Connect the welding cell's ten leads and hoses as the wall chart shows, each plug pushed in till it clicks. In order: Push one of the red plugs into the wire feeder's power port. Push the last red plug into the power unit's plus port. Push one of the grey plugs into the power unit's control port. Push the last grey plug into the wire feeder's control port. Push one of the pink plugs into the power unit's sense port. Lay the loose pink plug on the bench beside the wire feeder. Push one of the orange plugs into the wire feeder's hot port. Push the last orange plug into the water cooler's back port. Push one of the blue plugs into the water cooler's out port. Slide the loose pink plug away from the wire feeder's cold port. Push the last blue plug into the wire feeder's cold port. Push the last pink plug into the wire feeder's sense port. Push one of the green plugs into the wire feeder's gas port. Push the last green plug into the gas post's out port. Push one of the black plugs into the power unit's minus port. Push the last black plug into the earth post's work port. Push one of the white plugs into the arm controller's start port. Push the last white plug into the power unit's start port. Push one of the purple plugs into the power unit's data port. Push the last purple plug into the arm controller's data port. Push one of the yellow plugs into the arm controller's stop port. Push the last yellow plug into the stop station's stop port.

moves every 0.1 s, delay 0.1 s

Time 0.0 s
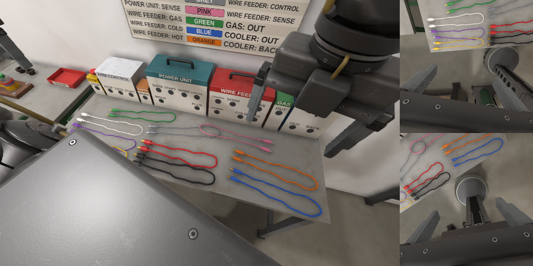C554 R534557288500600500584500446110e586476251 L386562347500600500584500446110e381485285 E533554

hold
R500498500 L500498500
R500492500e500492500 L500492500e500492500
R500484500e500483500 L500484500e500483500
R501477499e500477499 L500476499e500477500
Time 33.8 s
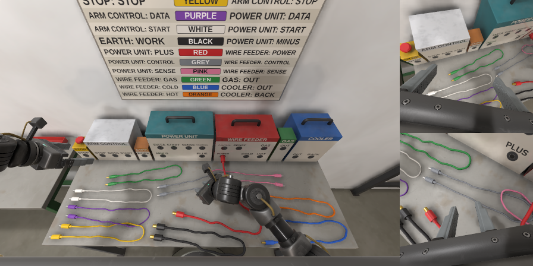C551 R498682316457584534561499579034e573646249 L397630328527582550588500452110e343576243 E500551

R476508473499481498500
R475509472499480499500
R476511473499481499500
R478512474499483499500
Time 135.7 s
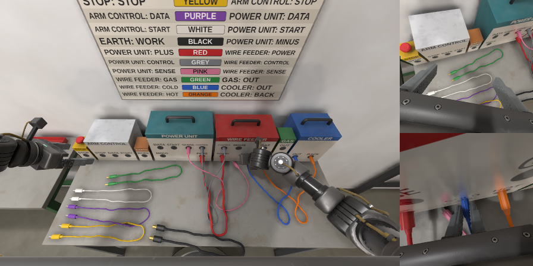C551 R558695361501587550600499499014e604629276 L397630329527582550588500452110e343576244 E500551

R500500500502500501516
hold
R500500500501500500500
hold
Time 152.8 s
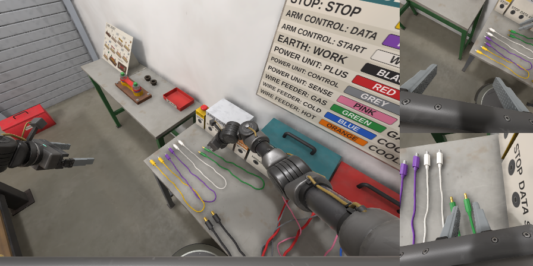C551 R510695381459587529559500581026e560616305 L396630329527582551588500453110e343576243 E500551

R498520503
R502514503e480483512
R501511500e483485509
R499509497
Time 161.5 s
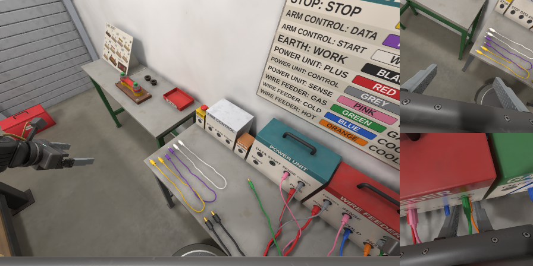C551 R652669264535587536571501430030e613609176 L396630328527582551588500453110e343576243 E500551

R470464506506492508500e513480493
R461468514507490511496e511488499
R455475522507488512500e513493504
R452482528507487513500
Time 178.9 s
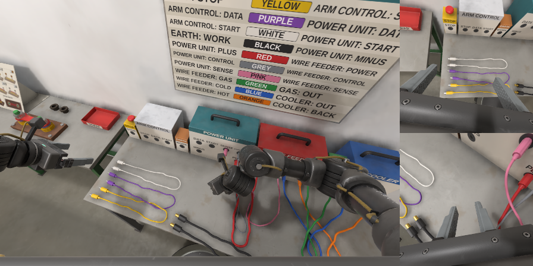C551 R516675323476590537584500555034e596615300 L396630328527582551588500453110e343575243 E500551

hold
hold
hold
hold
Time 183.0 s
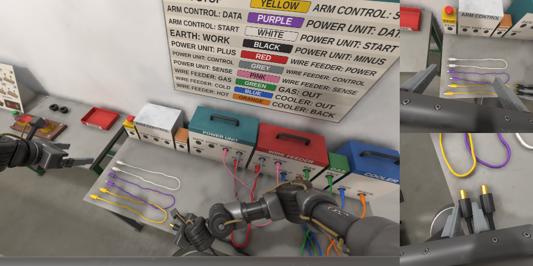C551 R477704284457588521544500590023e571630290 L396630328527582551588500453110e343575243 E500551

R501483506500503500500e503496504
R502477512500507500500e503497504
R502480512500507500500
R501490507
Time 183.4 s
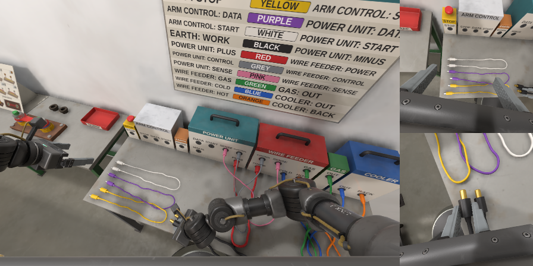C551 R477697287459588523549500587023e572629291 L396630328527582551588500453110e343575243 E500551

R500497502
hold
hold
hold
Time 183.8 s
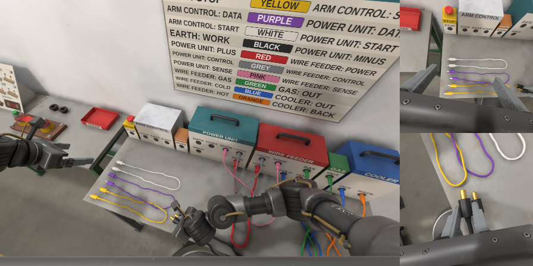C551 R477695288459588524551500586023e572629291 L396630328527582551588500453110e343575243 E500551

hold
R502491514500508501500
R504483529500516501500
R506482536500520500500
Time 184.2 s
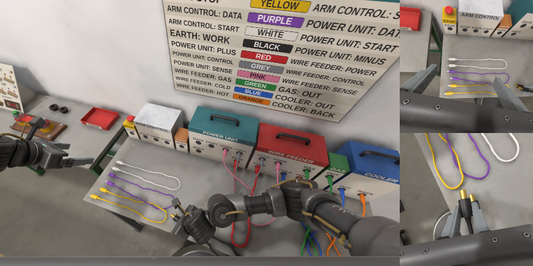C551 R478692294461588528559501580023e573630290 L396630328527582551588500453110e343575243 E500551

R508487537501520500500
R508490536501520500500
R508492537501521500500e495502498
R507494536501521500500
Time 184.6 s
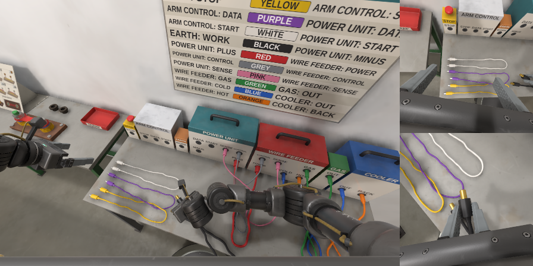C551 R481688309471587539580500560023e572632287 L396630328527582551588500453110e343575243 E500551

R507495536501520500500
R508497534501520500500
R509498534501520501500
R508499535501520501500
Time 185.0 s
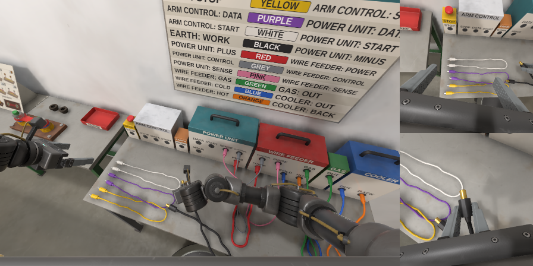C551 R484686322482587546593500537023e569632286 L396630328527582551588500453110e343575243 E500551

R508500535501520500500
R509501535501520500500
R509503535501520500500
R510505535501520500500
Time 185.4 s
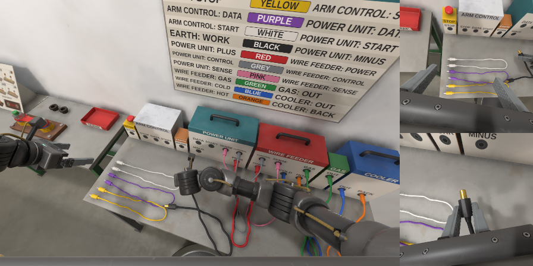C551 R487687336495587550600500510023e564631288 L396630328527582551588500453110e343575243 E500551

R510505536501520500500
R510507536501519500500
R510510534501518500500
R508510529501514500500
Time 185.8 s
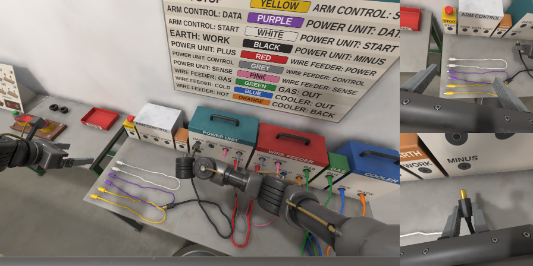C551 R491690351509586550598500482023e556628292 L396630328527582551588500453110e343575243 E500551

R507510523501509500500e484489510
R505508517501505500500
R504507512
R502504506
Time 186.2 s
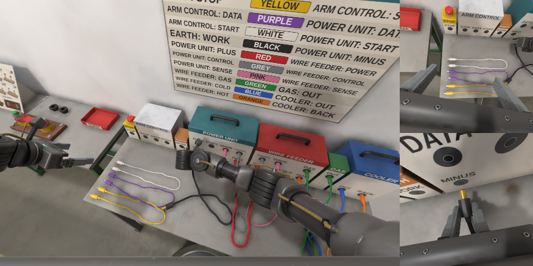C551 R494694360516586549595500470023e550623296 L396630328527582551588500453110e343575243 E500551

R501501502
hold
hold
R500500502499500500500
R501500505
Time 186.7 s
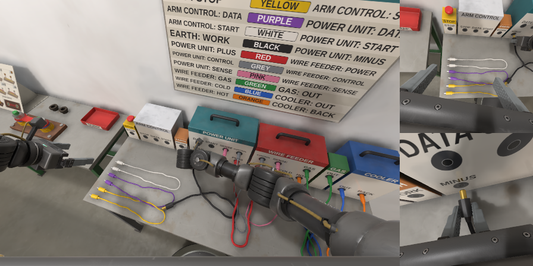C551 R495695361515586549595500470023e549623297 L396630328527582551588500453110e343575243 E500551

R502499507499500501500
R502499507
R503499507
R502500507
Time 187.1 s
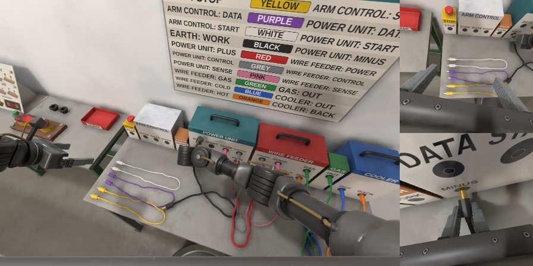C551 R495695364515586548595500470023e548622298 L396630328527582550588500453110e343575243 E500551

R502500505
hold
hold
hold
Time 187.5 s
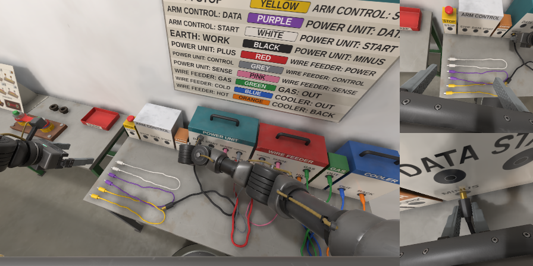C551 R496695366515586548595500470023e547621298 L396630329527582551588500453110e343575243 E500551

R503499510
R505499517
R505500516
R504500513
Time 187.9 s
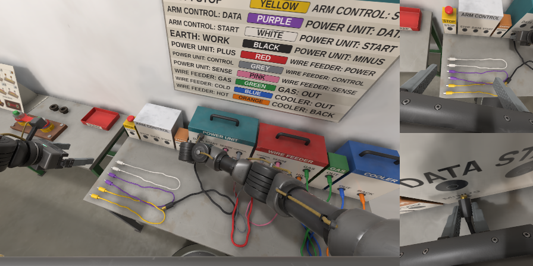C551 R496695369515587547595500470023e546620300 L396630329527582551588500453110e343575244 E500551

hold
hold
hold
hold
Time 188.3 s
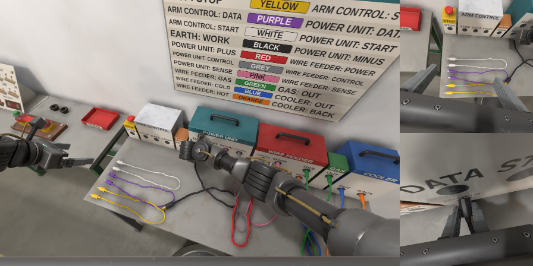C551 R497695369515587547595500470023e546620300 L396630329527582551588500453110e343575244 E500551

R501500505
R500500501502500500516
R500500500
hold
hold
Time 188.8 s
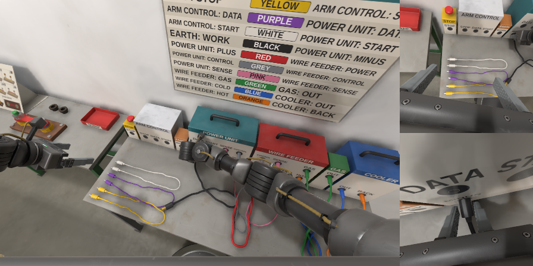C551 R496695368514587548595500470037e546620299 L396630328527582550588500453110e343575243 E500551

R500498497
R498489493
R497480488500499500500
R495474483500495500500
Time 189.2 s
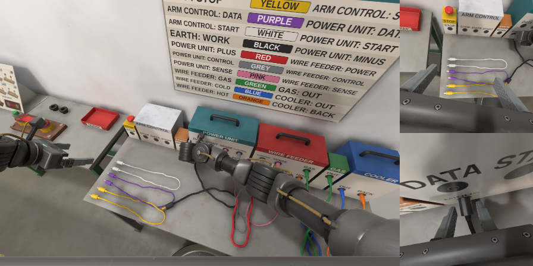C551 R496693367515586548595500470039e548621299 L396630329527582551588500453110e343575243 E500551

R495473480500491500500
R496477479500486499500
R496481479500482499496
R496486478500480500500e520509492
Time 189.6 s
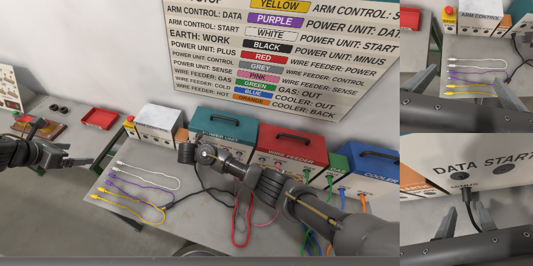C551 R494683359509586550598500482039e556625296 L396630329527582551588500453110e343575243 E500551

R496488478500480500500e519508491
R498491478499480500500e517509489
R497492477499479500500
R498494476500480500500
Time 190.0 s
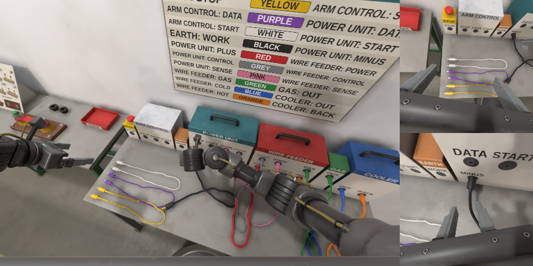C551 R492677350494586550599500511035e564629292 L396630328527582550588500453110e343575243 E500551

R498495476500480500500
R499497476499480500500
R499497476499480500500
R500498474500480500500
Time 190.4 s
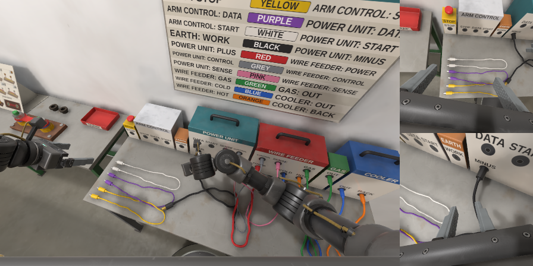C551 R492675339479586546591500542035e570633285 L396630328527582551588500453110e343575243 E500551

R500499472500480500500
R500501471500480500500e512503493
R500502473499482500500e511501496
R501501483499489500500
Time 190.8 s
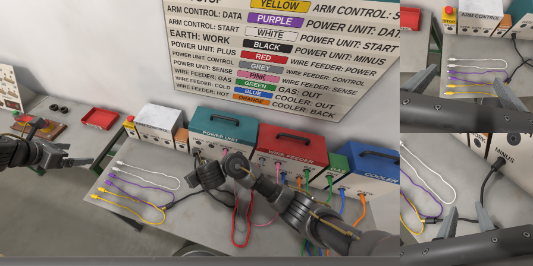C551 R492675329468586539577500564035e574635281 L396630329527582551588500453110e343575243 E500551

R501501494500496500500
R500501499500499500500
hold
hold
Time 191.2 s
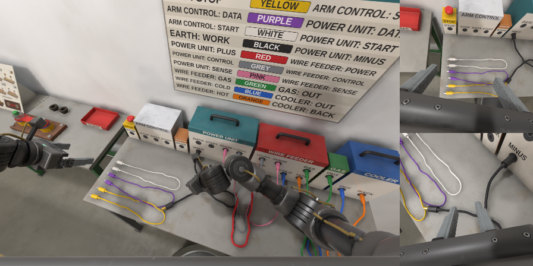C551 R492675324464586535570500571035e576635281 L396630328527582551588500453110e343575243 E500551

B500500501
B500500511
B500500528
R499499500 L499500499 B500500546
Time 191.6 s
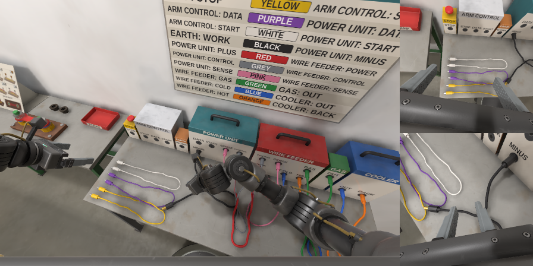C551 R492675324464586535570500571035e576635281 L396630328527582550588500453110e343575243 E500551

R497499499 B500500558
L497500498 B500500562
B500500558
B500500545
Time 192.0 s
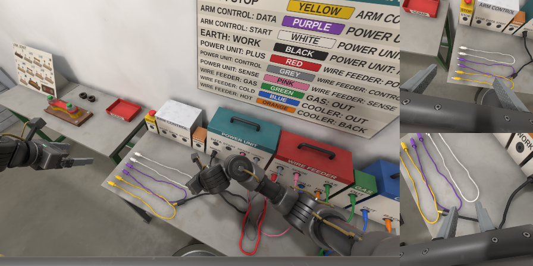C551 R492675324464586535570500571035e576635281 L396630328527582550588500453110e343575243 E500551

L503499501 B500500528
hold
R503500501 L503499502
hold
